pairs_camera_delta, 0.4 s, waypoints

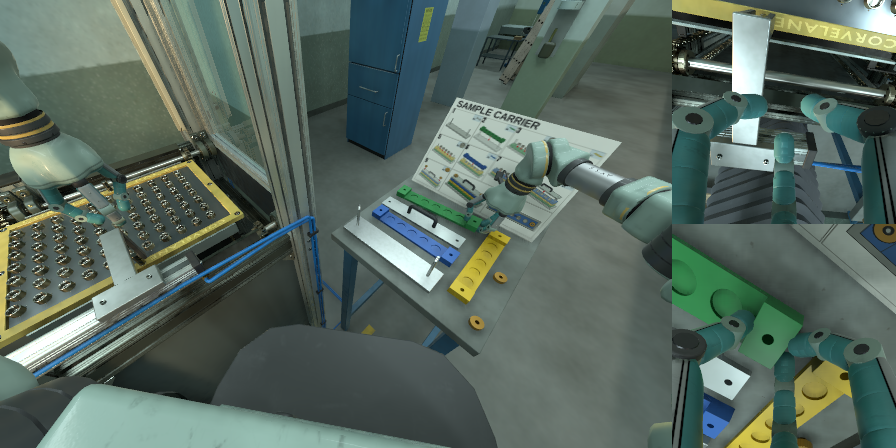R 437 -2 682, -10 60 79, 73 59 -35, 27, tips 0 -34 150, 6 9 141, -16 10 147. L -426 -20 427, 0 68 73, 11 -73 68, 32, tips 0 24 147, 21 -12 146, -21 -12 146. Base. Head 8 47. Camera 529, 0 -68 -73

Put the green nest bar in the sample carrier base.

R: position x=+0 y=-26 z=-28 rotation rx=-0.1 ry=+0.1 rz=-0.1 grip=-15 thumb thumb_x=+0 thumb_y=+12 thumb_z=-3 index index_x=+0 index_y=-10 index_z=-3 middle middle_x=-1 middle_y=-2 middle_z=+0 | L: position x=-1 y=+1 z=-1 rotation rx=+0.1 ry=+0.0 rz=+0.0 grip=+1 thumb thumb_x=+0 thumb_y=+0 thumb_z=+0 index index_x=+0 index_y=+0 index_z=+0 middle middle_x=+0 middle_y=+0 middle_z=+0 | base forward=+0 left=+0 turn_left=+0.0 | head pan=-0.1 tilt=+0.0
